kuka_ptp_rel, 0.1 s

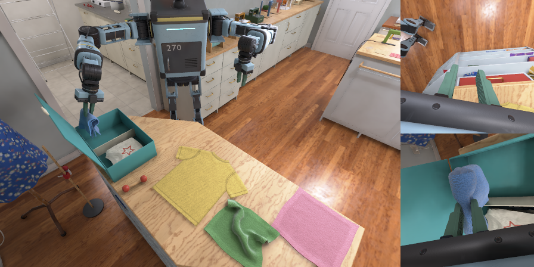R joints 112 50 -111 70 76 -74 -13, 598 -499 206, 24 -35 -91, -53 74 -42, 14. L joints 102 55 -84 103 92 -97 -22, 458 306 241, 0 1 -100, 94 35 0, 32. Torso joints 503. Base. Camera 1422 -64 818, -71 10 -70, 14 99 0

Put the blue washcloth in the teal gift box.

R: PTP_REL {A1 -0.44, A2 -0.03, A3 0.01, A4 -0.05, A5 -0.18, A6 0.37, A7 0.18}
R: GRIP(9.9)
